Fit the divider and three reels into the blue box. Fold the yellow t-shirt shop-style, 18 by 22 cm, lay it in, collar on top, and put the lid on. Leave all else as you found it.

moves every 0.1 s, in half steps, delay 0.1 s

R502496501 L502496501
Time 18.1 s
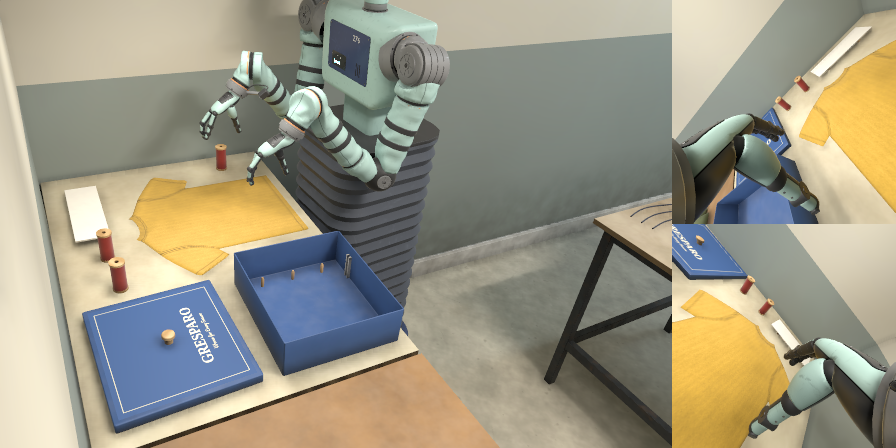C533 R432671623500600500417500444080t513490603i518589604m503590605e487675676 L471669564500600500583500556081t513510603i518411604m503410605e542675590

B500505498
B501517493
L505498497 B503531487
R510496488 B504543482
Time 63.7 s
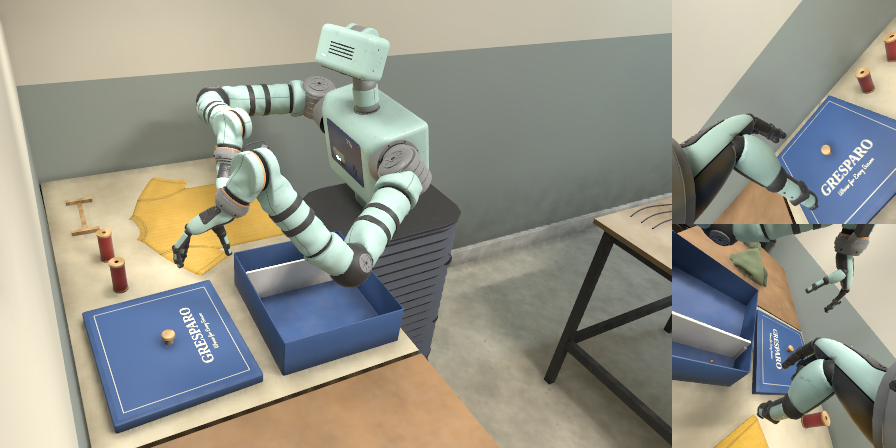C533 R448680536500600495489495401037t513505605i513573605m505537562e426650629 L449664473500600501591500541079t513507604i518418606m503414605e522673486

R407494522500522500500t500496500i500504500 L439512540497506501500t500497501i500496499m500501500e451506531
R407496522502522501500 L441514542499506502500t500493501i500499499m500503500e452504533
R410500520502524501500t500496500i500504500 L441516542500506500500t500499500i500499499m500502500e454504534
R410502520502524501500t500497500 L439518542499506502500t500495500m500502500
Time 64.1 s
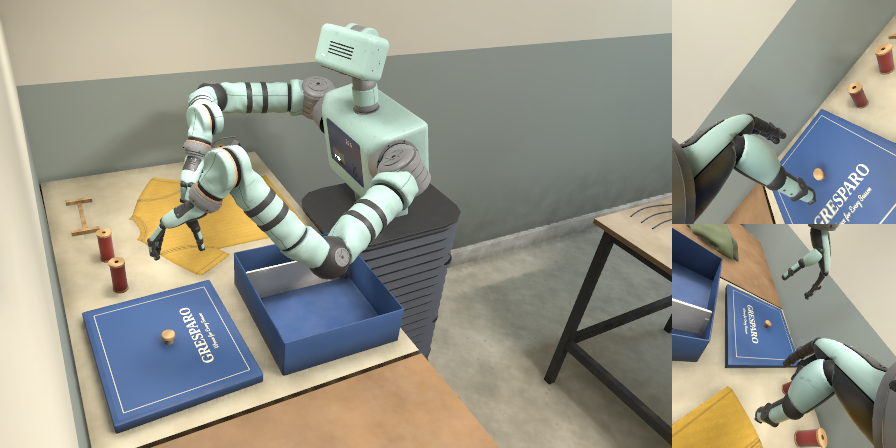C533 R427680540500600496472496404044t513501605i513578605m505537562e424650636 L435668481500600500593500537071t513501606i517418606m503417605e512674492

R411504516502522501500t500497500i500503500 L438522546499506502500t500503499m500502500
R414506513501522503500t500497500i500503500 L442522545499506502500t500498500i500502500m500502500
R421508513501522503500t500497500i500503500 L444524545499506502500t500490501i500508501m500505500
R427508511500520500500t500497500i500503500 L446526546499506502500t500499499i500503499m500502500
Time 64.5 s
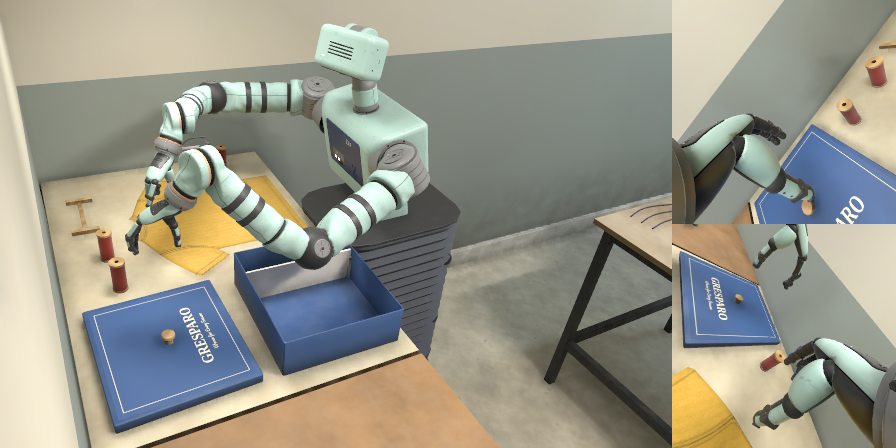C533 R407682544500600498456498410050t512497605i513582605m505537562e423650639 L421674491500600500595500532069t513500605i517419606m504419605e503674499

R432510508500520500500t500497500 L448526545499506502500t500497500i500502500m500502500
R436512505501520503500t500497500i500502500 L449526543499504502500t500505499i500498499m500501500
R442512503501518503500 L454528540500504500500t500502500i500499500
R450512499501518503500t500498499i500502499 L458528539500506500500i500501500m500502500
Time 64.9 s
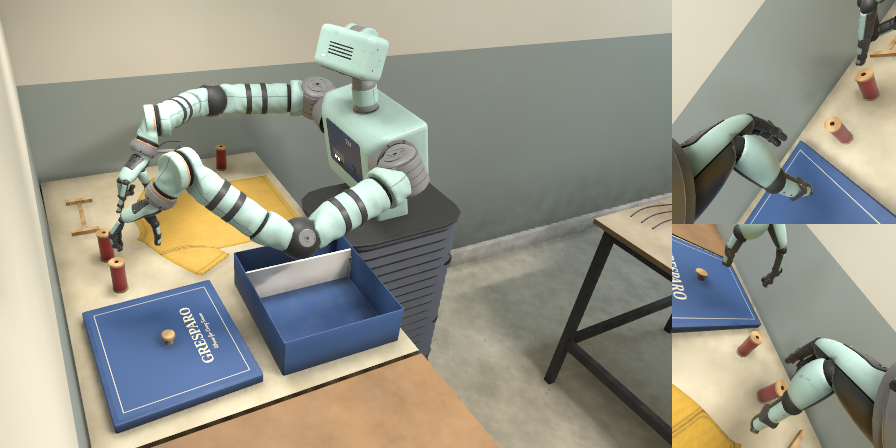C533 R393684545500600499444499417055t512493604i513585605m505537562e423651637 L410680499500600500596500529063t513497605i517422606m504421605e496673507

R456512499501516503500 L461526538499506502500t500497500i500502500
R463514497500514500500i500503499 L464524535t500500499
R468514496500514500500t500498500i500505499 L467522532499504502500t500498500i500502500m500502500
R472512496499514502500t500500501i500503499 L472522531t500492500i500507500m500505500
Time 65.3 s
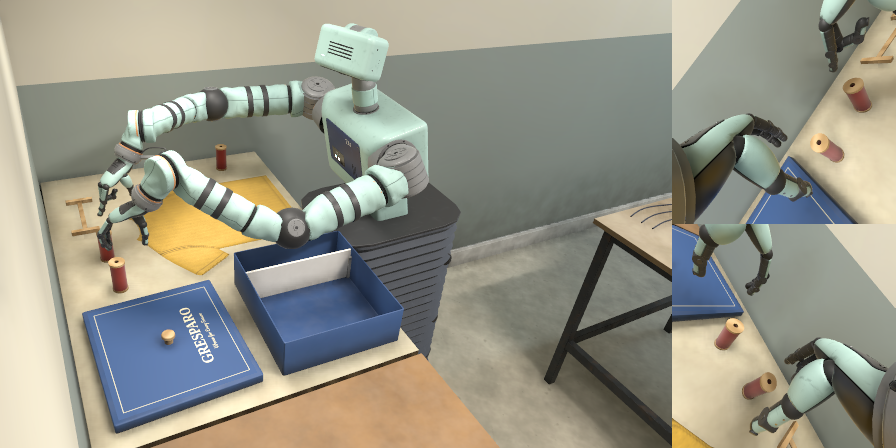C533 R382688545500600500434500425056t512492604i513584605m505537562e425652632 L400686507501600500597499526061t513497605i517424605m504423605e491672513

R476512495501512503500t500498500i500504499 L477518528501502503500t500499500i500501500m500501500
R481510494501510503500 L480516523t500502500
R493504496 L490508514500502500500i500497500
R502498501 Lt500502500
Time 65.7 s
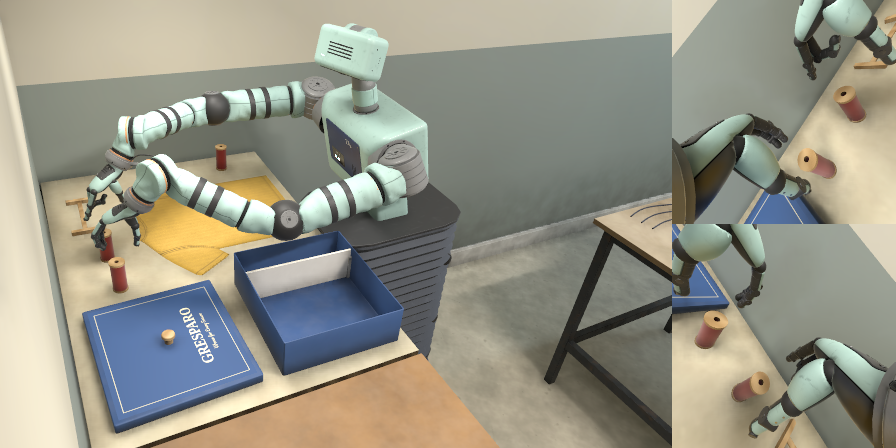C533 R376692544500600500427500432060t512490603i513588604m505537562e427653626 L393692514500600500597500523058t513496605i517426605m504425605e487670519

hold
L506496502
hold
hold
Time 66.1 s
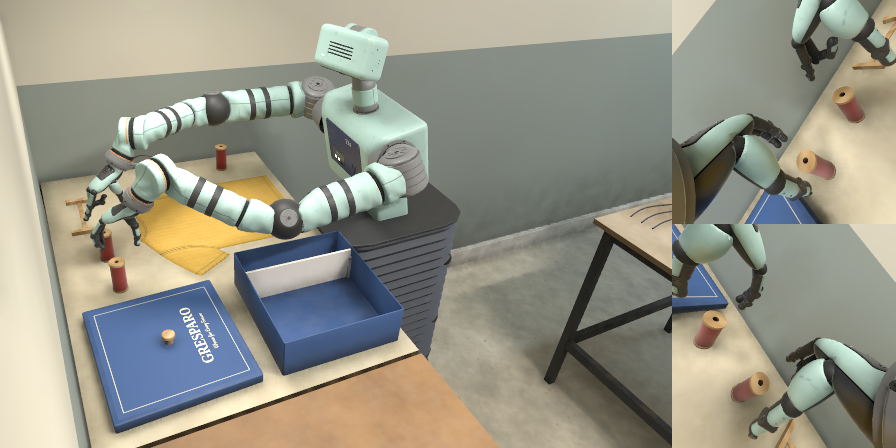C533 R376692544500600500427500432061t512489603i513588604m505537562e427653626 L393692514500600500597500523059t513497605i517425605m504425605e487670519

hold
hold
R506496502
hold
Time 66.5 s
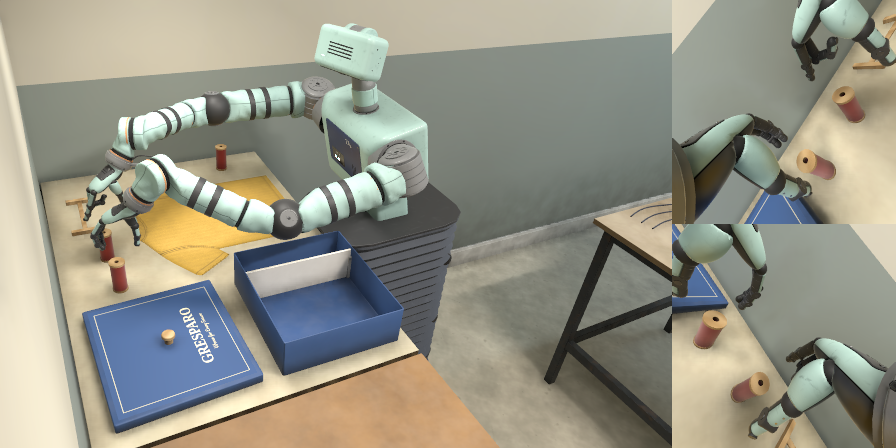C533 R376692544500600500427500432061t512489603i513588604m505537562e427653626 L393692514500600500597500523059t513497605i517425605m504425605e487670519

hold
hold
hold
hold
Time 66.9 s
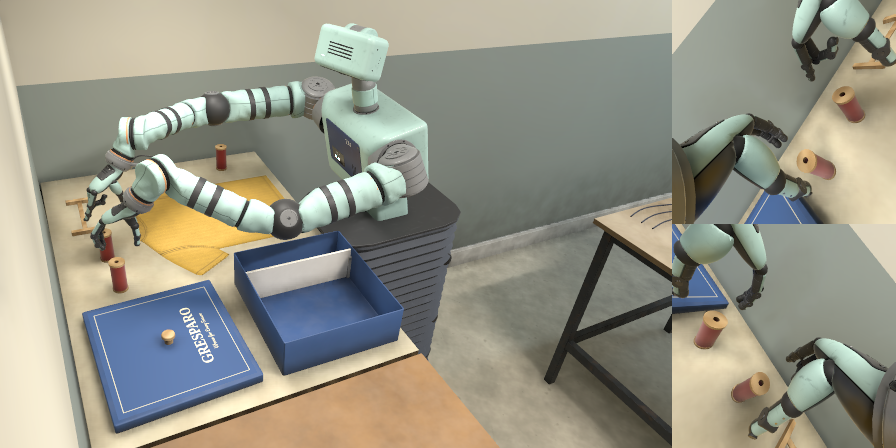C533 R376692544499600500427500432061t512489603i513588604m505537562e427653626 L393692514500600500597500523059t513497605i517425605m504425605e487670519

hold
hold
Ri502501500m499501510
Ri504501500m498508527
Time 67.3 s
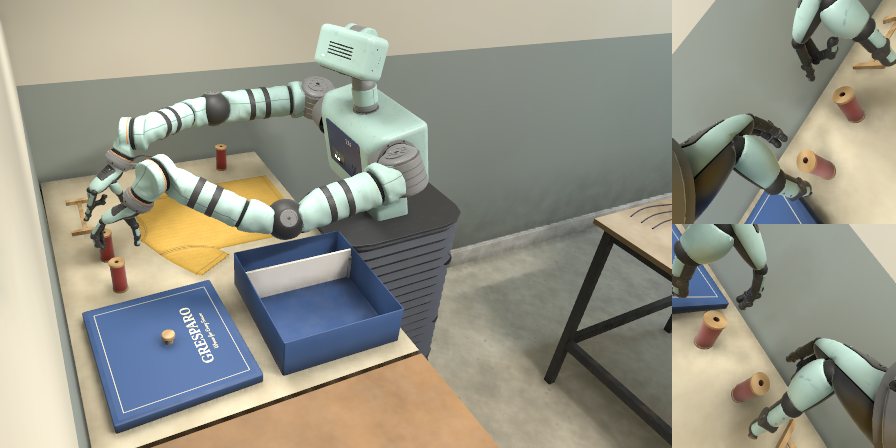C533 R376692543499600500427500432061t512489603i513588604m505537562e427653626 L393692514500600500597500523059t513497605i517425605m504425605e487670519

Ri504501500m498532539
Ri503501500m499550531
Rm500537516
Rm501522501
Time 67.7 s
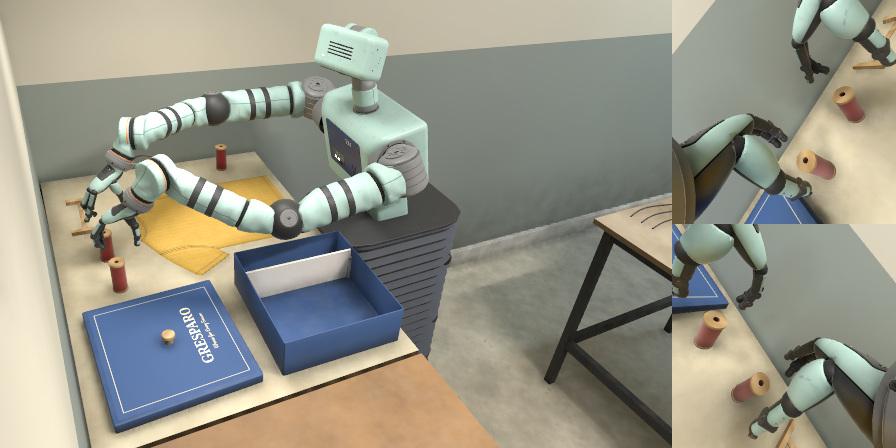C533 R376692543499600500427500432079t512489603i517589604m503574606e427653626 L393692514500600500597500523059t513497605i517425605m504425605e487670519

Rm500510499
Rm500507499
hold
hold
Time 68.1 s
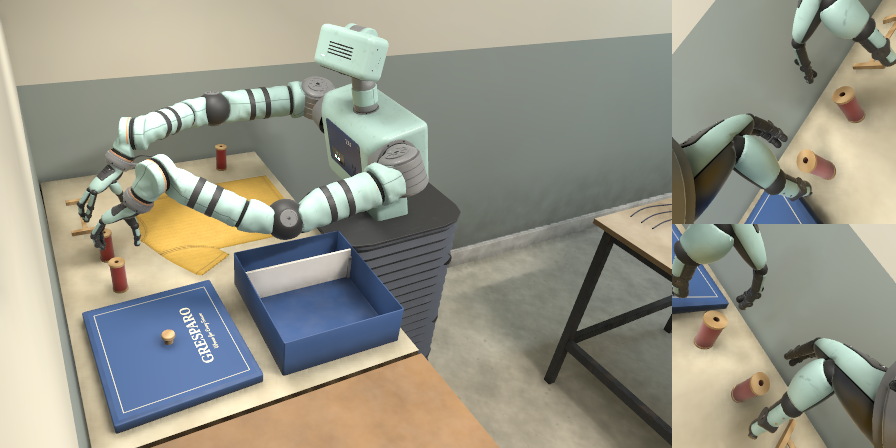C533 R376692543499600500427500432080t512489603i517589604m504588605e427653626 L393692514500600500597500523059t513497605i517425605m504425605e487670519

R503500499t500502500i500499500m500499500 L504500501
R501504498t500503501i500497501m500497500 L502504501t500501500
R501508498 L499506502t500496500i500502500m500502500
R501510498500502500500t500504501i500496501m500497500 L499508502t500499500i500501500m500501500
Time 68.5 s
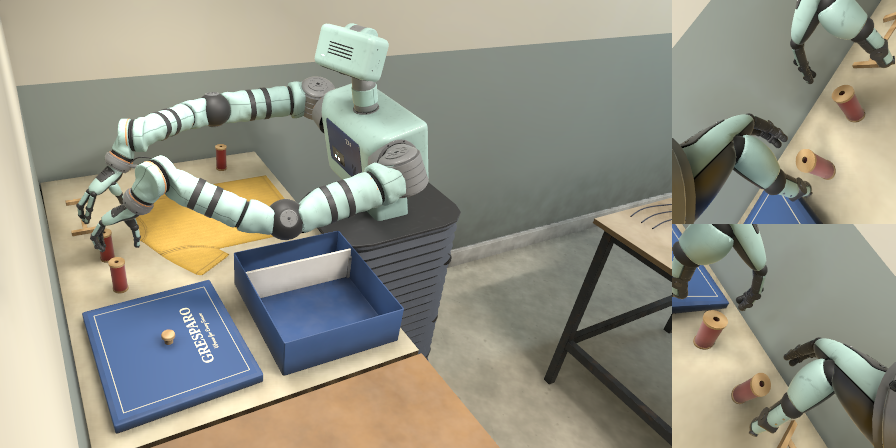C533 R376693543500600500427500431080t512491604i517588605m504587605e428654625 L393693514501600500597500523060t513497605i517425605m504425605e487670519

R501512496t500506501m500499500 L499510502t500497500i500502500m500502500
R501514496t500511502i500494502m500497501 L497512501t500501500i501500500m499500500
R501516498t500503500i500497500m500495500 L497514501m499500500
R501518498t500508501i500495501m500496500 L499516502t500501500m500501500
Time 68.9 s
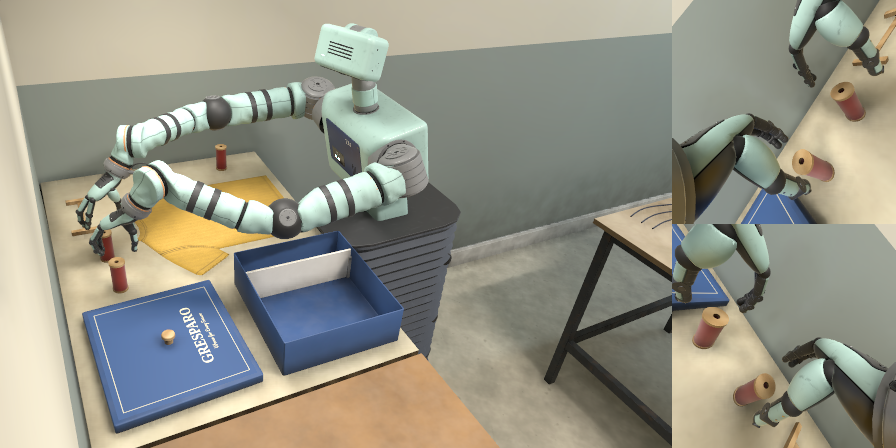C533 R375697542500600500427500432072t513499605i517583606m504585605e429655623 L392696514501600500597500523056t513495605i518426605m503426605e486670520

R501518498t500498499i500503499m500499500 L501518503499500502500t500499500m501500500
R501518498t500501499i501501498m500495500 L502518501i499501500
R503518499498500499500t500500499i501498498 L502518501t500498500i499502500m500501500
R504518501t500503500i500494499m500495500 L502520501t500499500i500501500
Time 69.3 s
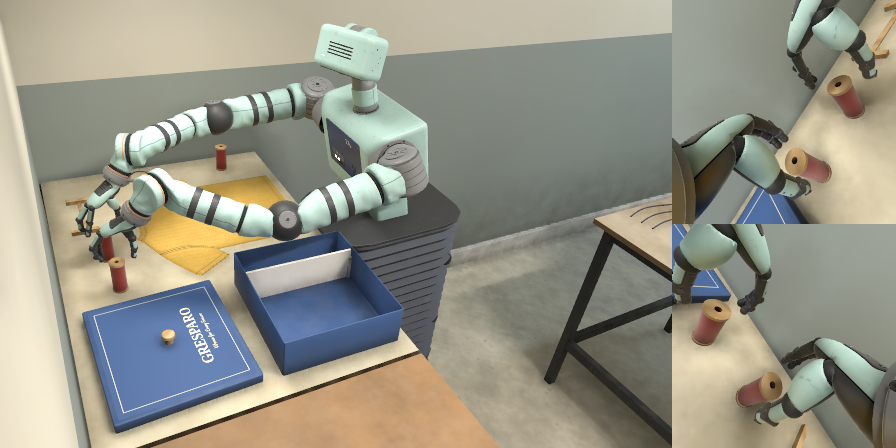C533 R374702541500600500427500432066t513501605i518579607m504580605e430657620 L391701513500600500597500523056t513495605i518427605m504426605e487672521

R504518501500500500500t500503500i500499499m500496500 L502518501t500497500i500502500m500502500
R504516501t500504500i500497500m500495500 L503516503t500500499i500500499m500501500
R503514503t500508500i500496500m500497500 L503514503i500499500
R503510503t500501500i500499500 L504510501t500501500i500499500m500499500
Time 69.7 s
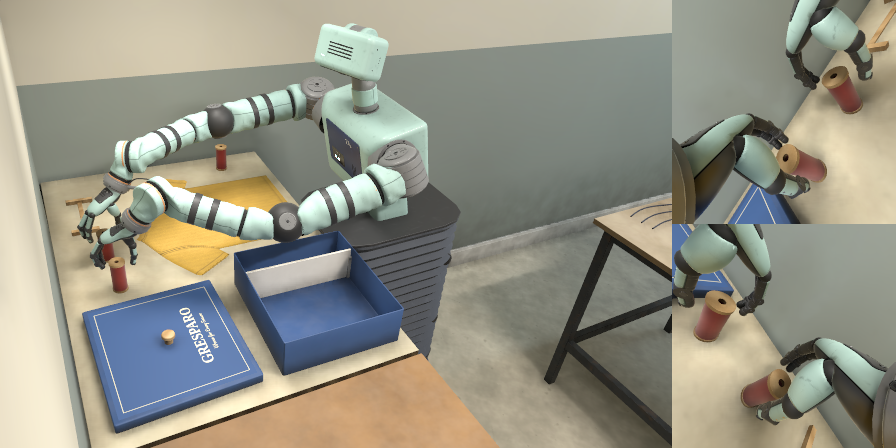C533 R374706540500600500427500432058t513504605i518576605m504575605e431660619 L391705514500600500597500523052t513493605i518428605m504428605e487674521

R503504503t500506500i500496500m500497500
Rt500498500i500499500m500499500
hold
Ri500501500
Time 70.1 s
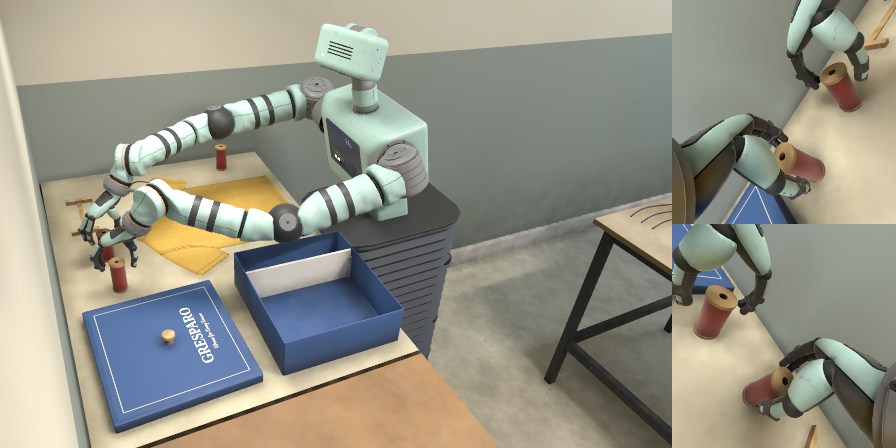C533 R374708540500600500427500432051t513508605i518571606m504572605e431661619 L391707513500600500597500523054t513494605i518427605m504427605e487674522

Rt500499500
hold
hold
R507494504
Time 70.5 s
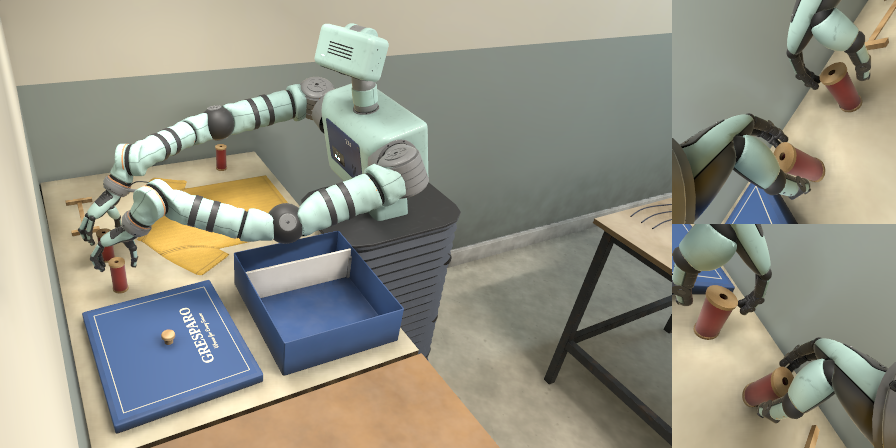C533 R374708540500600500427500432053t513506605i518572606m504572605e431661619 L391707513500600500597500523054t513494605i518427605m504427605e487674522

hold
hold
hold
Rt500502500i500499500m500499500 Lt500498500i500502500m500501500
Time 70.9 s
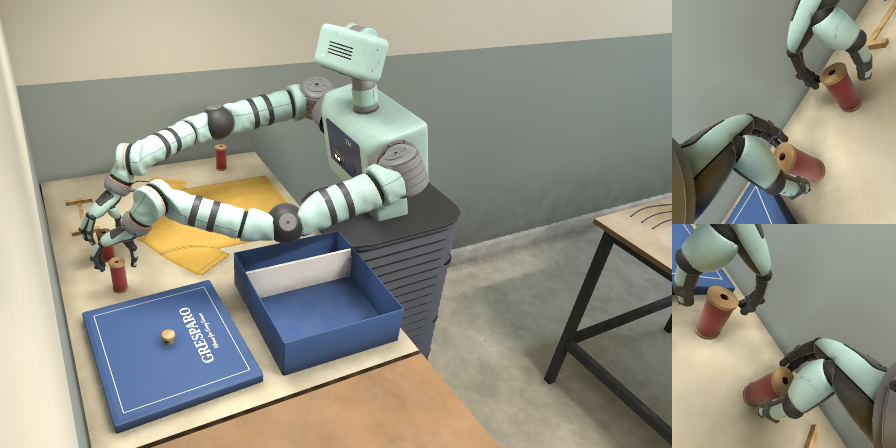C533 R374707541500600500427500432053t513506605i518572606m504572605e431661620 L391707513500600500597500523054t513494605i518427605m504427605e487674522

Rt500508500i500496500m500497500 Lt500492500i500505500m500503500
Rt500502500i500499500m500499500 Lt500498500i500502500m500501500
Rt500508499i500494499m500497499 Lm500501500
Rt500499500i500499500m500499500 Lt500501500i500501500m500502500
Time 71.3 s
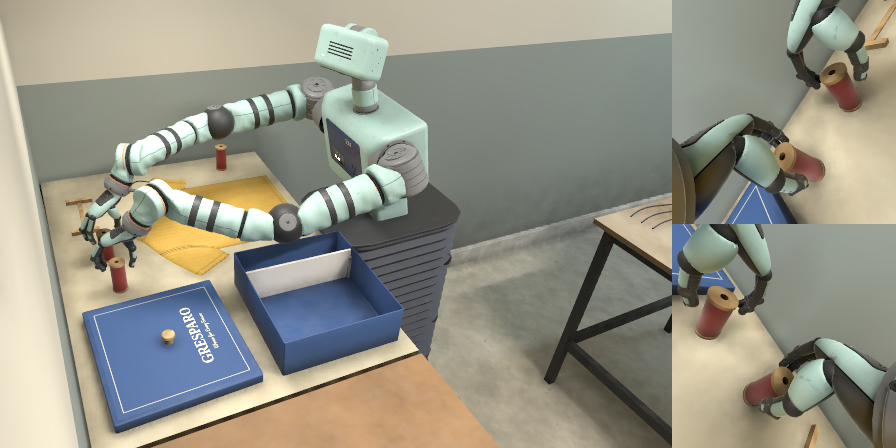C533 R374707540500600500427500432047t513510605i518570606m504570605e431661620 L391707513500600500597500523048t513490605i518430605m504429605e487674522

L503498503i500501500
R503498503t500499500i500500501m500498500 Lm500501500
Ri500499500 Lt500494500i500504500m500501500
Lt500498500i500502500m500502500
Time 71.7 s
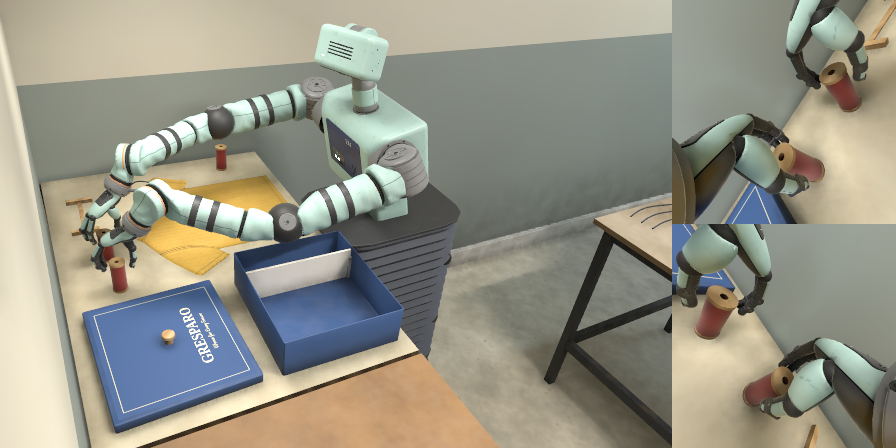C533 R374708540500600500427500432045t513511605i518568606m504568605e431661619 L391707514500600500597500523047t513491605i518431605m504430605e487674522

Lt500495500i500504500m500503500
Rt500501500i500499500 Lt501490498i500507499m500505499
Rt500507499i500495499m500498500 Lt500499500i500501500m500501500
Rt500503500i500496500m500496500 Lt500495500i500504500m500503500
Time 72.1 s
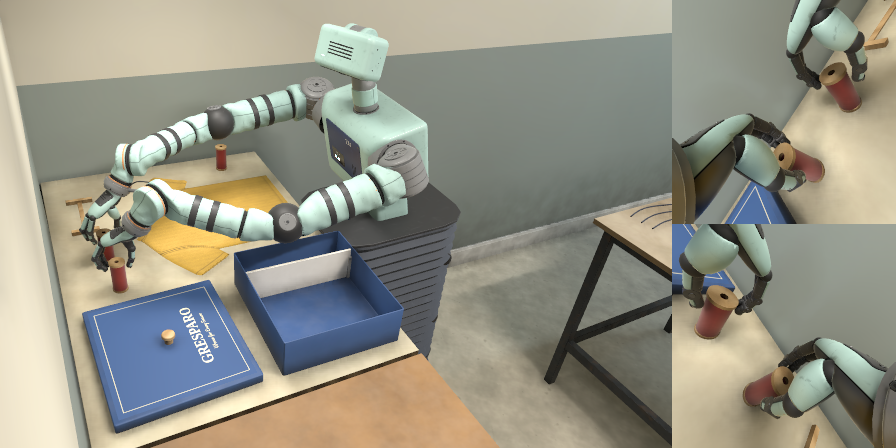C533 R374708540500600500427500432042t513512604i518567605m504567605e431661619 L391707514500600500597500523034t513483604i518437605m504434605e487674522

Rt500505500i500496500m500498500 Lt499503501i500499501
Rt500499500i500500501
Rt500499500m500499500 Li500499500
Rt500499500i500499500m499500500 Lt500499500i500502500m500502501
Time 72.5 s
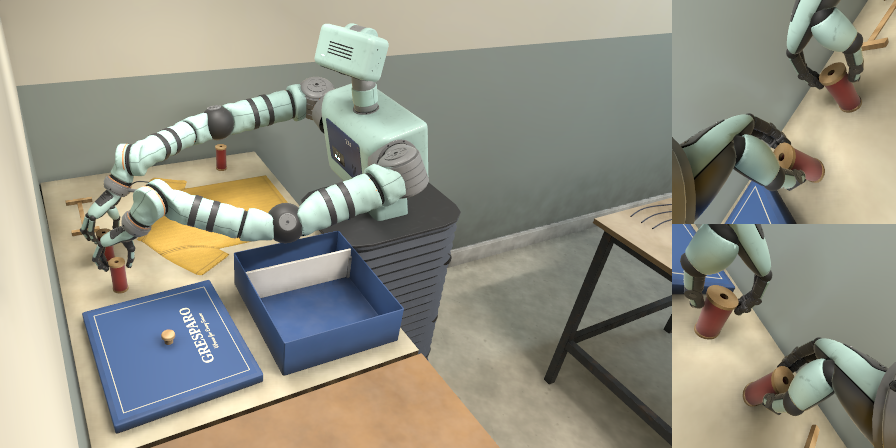C533 R374708540500600500427500432035t513516604i518563605m504565605e431661619 L391707514500600500597500523035t513484605i518436606m504436605e487674522

Rt500507499i500494499m500498500 Lm500502500
Rt500502500i500497499 Lm500501500
Rt500501500i500498499m500500501 Lt500493499i500504499m500502499
Rt501507499i500494499m500498500 Lt501489498i500507499m500503499
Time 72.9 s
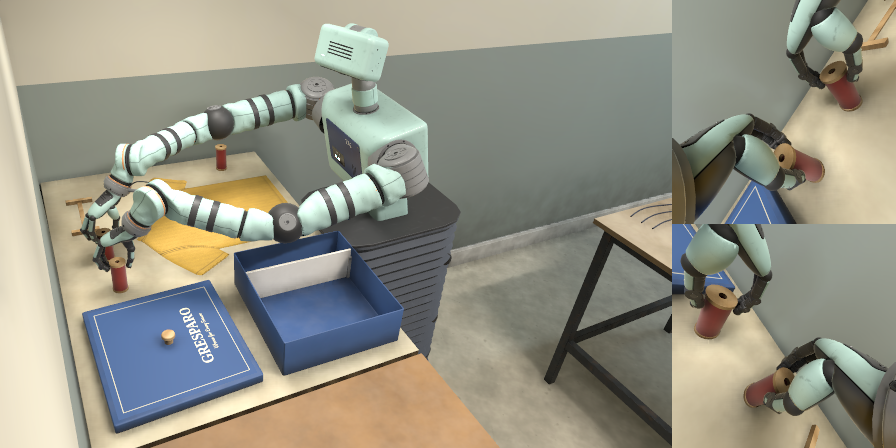C533 R374708540500600500427500432031t513518604i518561605m504563605e431661619 L391707514500600500597500523033t513484605i518438606m504438605e487674522

Rt501515497i500490498m500496499 Lt501488497i500508498m500504499
Rt501517496i500489498m500495499 Lt500490498i500506499m500505499
Rt501516496i499488497m500495498 Lt500493499i500505499m500504499
Rt502516496i499487497m500494499 Lt501488497i499508498m500506498
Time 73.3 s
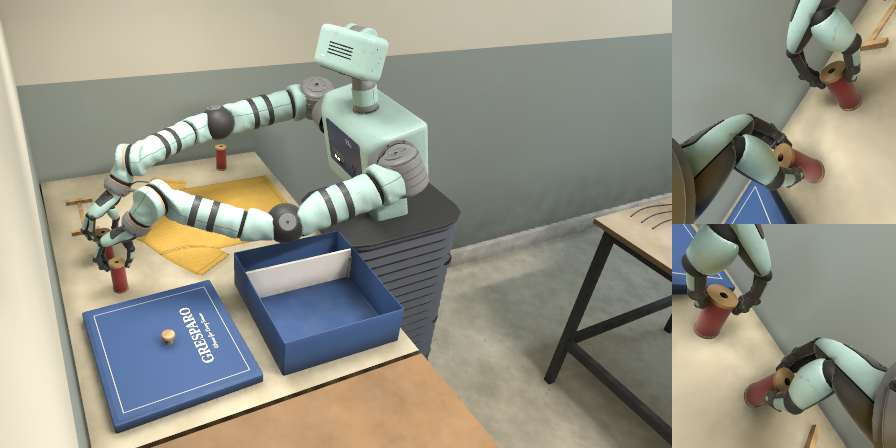C533 R374708540500600500427500432027t512520604i518559605m504562605e431661619 L391707514500600500597500523028t513480604i518441605m503438605e487674522

Rt502517496 Lt501483495i499510497m500507498
Rm500494499 Lt501482495i499511497
Lt501482495m500507498
hold
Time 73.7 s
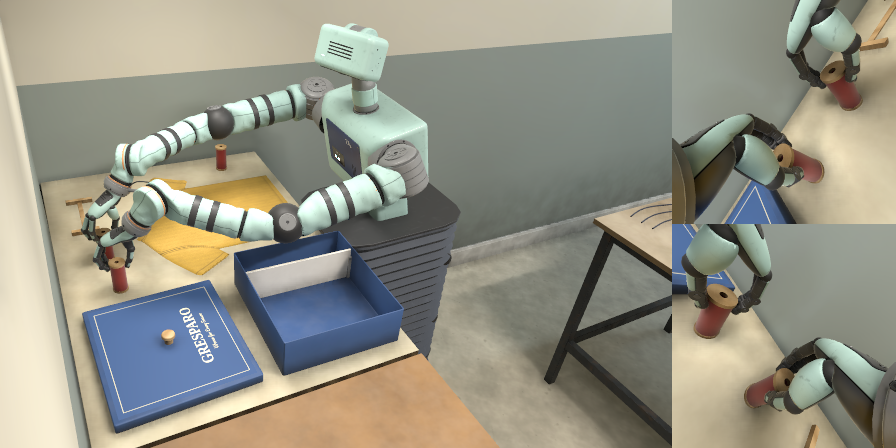C533 R374708540500600500427500432027t512520604i518558605m503561605e431661619 L391707514500600500597500523027t513480604i518441605m503439605e487674522

hold
hold
hold
hold
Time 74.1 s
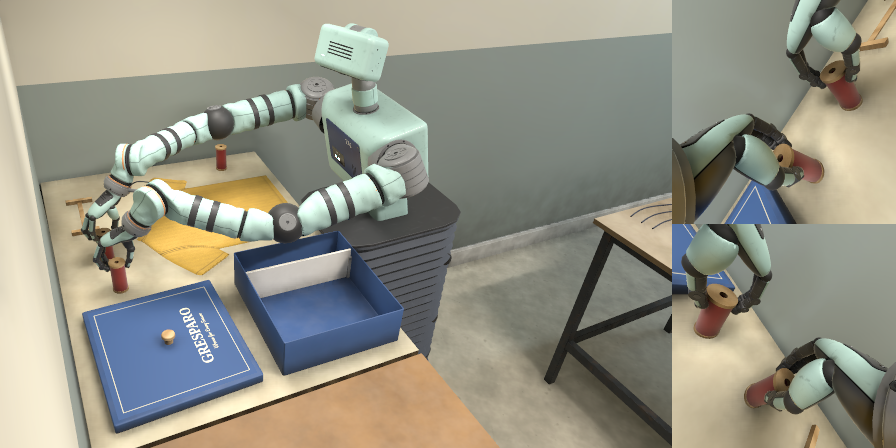C533 R374708540500600500427500432027t512520604i518558605m503561605e431661619 L391707514500600500597500523027t513480604i518441605m503439605e487674522

hold
L506484502500502500500
R505494504 L508470500500504500500
R505486504 L511464499500504500500
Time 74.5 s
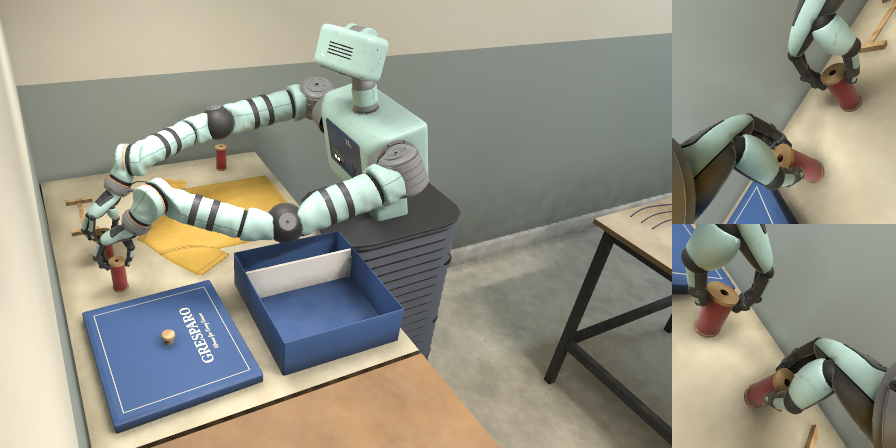C533 R374708540500600500427500432027t512520604i518558605m503561605e431661619 L391706514500600500598500522027t513480604i518441605m503439605e487674522

R505478504500498500500 L511462497500504500500
R507474504 L514460494500504500500
R509472505500498500500 L519458491500504500500
R511470504500496500500t502519495i499489497m501492498 L524458489500506500500
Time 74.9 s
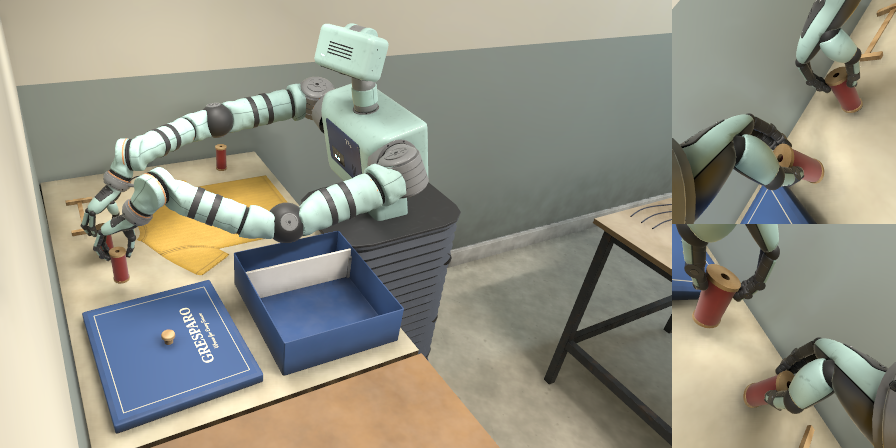C533 R374704541500600500427500431026t513521604i518556605m503561605e430659620 L393698512500600500598500519027t513480604i518441605m503439605e487672519

R514470502 L528458486500506500500
R514468502500498500500 L533458483500506500500
R518466503500496500500 L538456478500506500500t500482495m501508498
R523466501 L546458474501506498500
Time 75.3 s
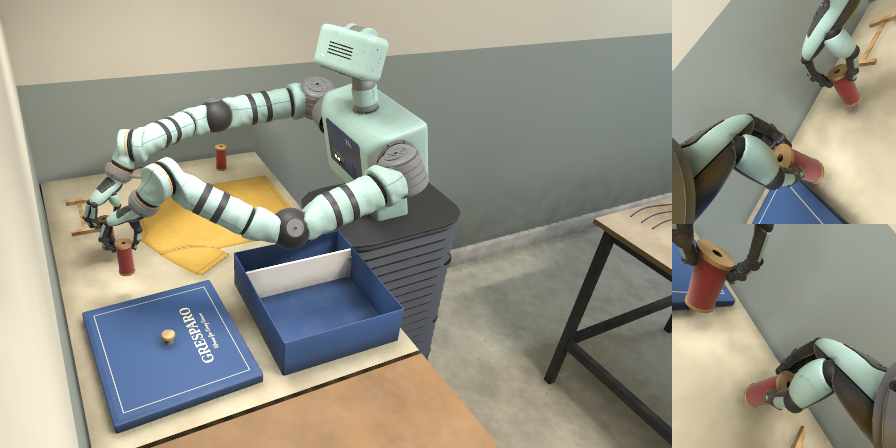C533 R377698541500600500429500430025t513521604i517557605m503562605e429657622 L399689508499600499599501514027t513480604i518441605m503439605e490672514

R525466501500496500500 L551460470501506498500
R529466501500496500500 L558462468502506501500
R534466500500496500500e496482507 L563464465502508501500
R538466499500496500500 L568466463501508498500
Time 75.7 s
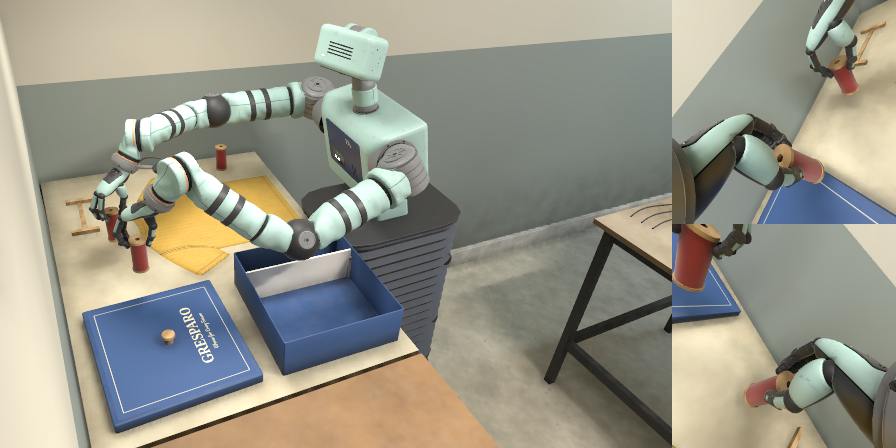C533 R381692540500600500431500428025t513521604i517557605m503562605e427654625 L409682502499600500599501510027t512480604i518441605m503439605e496674507

R542466498501496498500 L571468461501506498500
R546468500501496498500 L575472460501506498500
R551470499500494500500 L580474460501508498500
R554470496500494500500 L582476458501508498500
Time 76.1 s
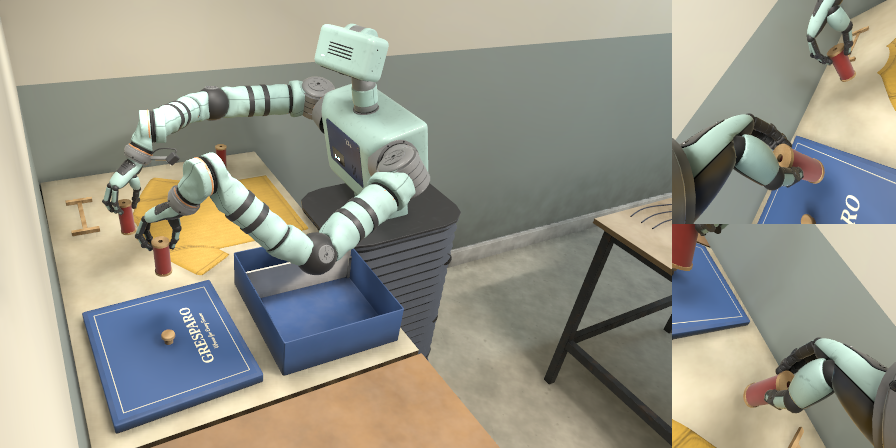C533 R391684539500600500434500425025t513521604i517557605m503562605e426650628 L426675492499600500600501504027t512480604i518441605m503439605e505676498

R558472495501496498500 L583480461501508498500
R563476494501496498500 L585484462501506498500
R564478495500494500500 L585486463501506498500
R569480494 L582488467503508499500
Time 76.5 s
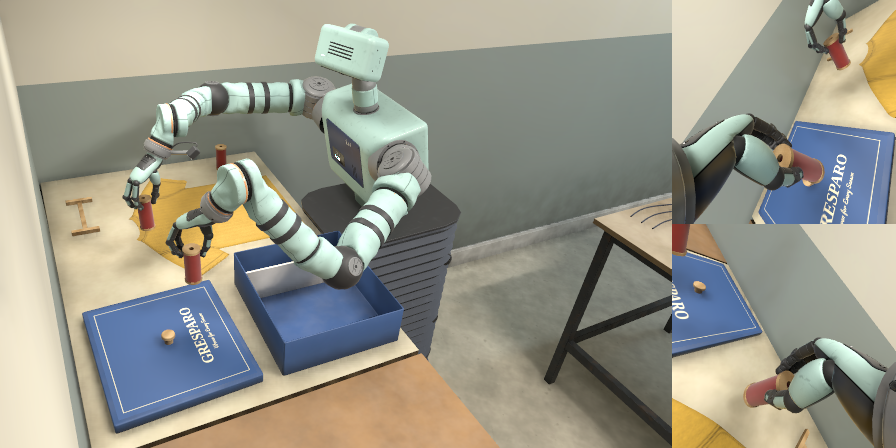C533 R402680538500600500436500423025t513521604i517557605m503562605e426647629 L442671484499600499600501499027t512480604i518441605m503439605e519677489

R571482493501496498500 L580490471503506499500
R571484493501494498500 L577492474501506498500
R574488492 L575494475501506498500e555502486
R576490490500496500500 L571496480501506498500e551506491
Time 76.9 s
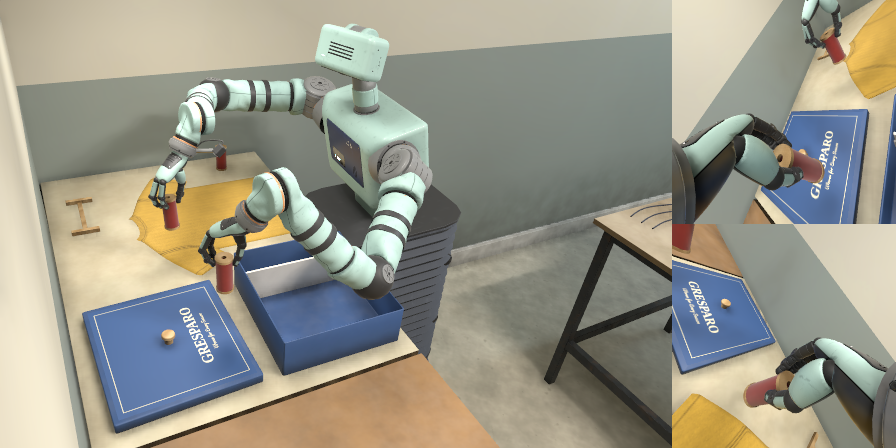C533 R418676536500600500439500421025t513521604i517557605m503562605e426644628 L460670477499600500600501494027t512480604i518441605m503439605e534677482

R576492490500494500500 L566498483e550504493
R576494490 L561500485501504498500e548502494
R576498490501496498500 L556500488501504498500e543502497
R574500490501496498500 L549500490503504499500
